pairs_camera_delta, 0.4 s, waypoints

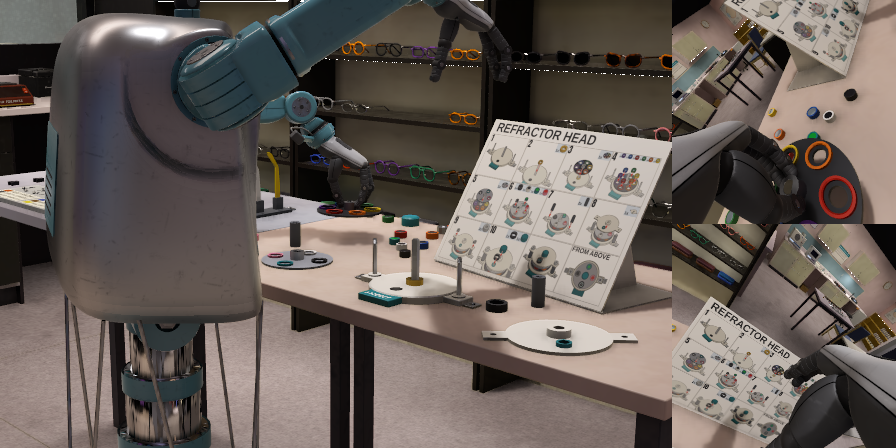R 219 -248 1702, 0 98 21, 94 -7 32, 96, tips 15 -12 123, 21 106 124, 4 106 125. L 29 -47 2153, 0 98 21, -100 0 2, 18, tips 15 -30 124, 24 -63 126, 6 -63 125. Base. Camera 1340, 0 -98 -21

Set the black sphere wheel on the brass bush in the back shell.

R: position x=+0 y=+0 z=+0 | L: position x=+39 y=+6 z=-152 rotation rx=-0.6 ry=+0.9 rz=+0.2 grip=-15 thumb thumb_x=+2 thumb_y=-21 thumb_z=-7 index index_x=-2 index_y=+12 index_z=-4 middle middle_x=+0 middle_y=+10 middle_z=-4 | base forward=+0 left=+0 turn_left=+0.0
